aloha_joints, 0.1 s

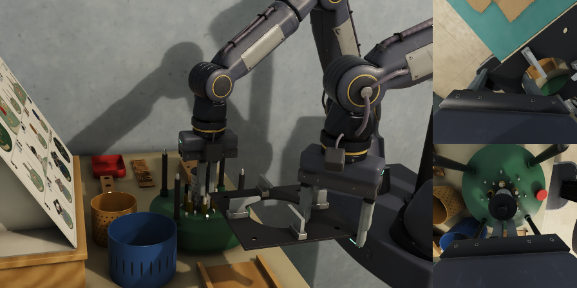R joints -45 43 -32 94 3 55 107, 469 -57 111, 0 0 -100, -100 -1 0, 7. L joints -24 4 -23 115 -20 64 57, 358 253 181, -1 0 -100, 72 -69 0, 75. Torso joints 474. Base. Camera 720 825 546, -27 -90 -35, -96 27 5
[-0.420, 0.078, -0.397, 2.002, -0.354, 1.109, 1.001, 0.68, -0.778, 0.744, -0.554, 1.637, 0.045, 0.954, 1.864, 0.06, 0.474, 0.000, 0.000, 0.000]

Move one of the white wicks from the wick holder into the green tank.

[-0.419, 0.071, -0.397, 2.003, -0.350, 1.106, 0.996, 0.59, -0.766, 0.765, -0.549, 1.646, 0.049, 0.926, 1.858, 0.00, 0.474, 0.000, 0.000, 0.000]
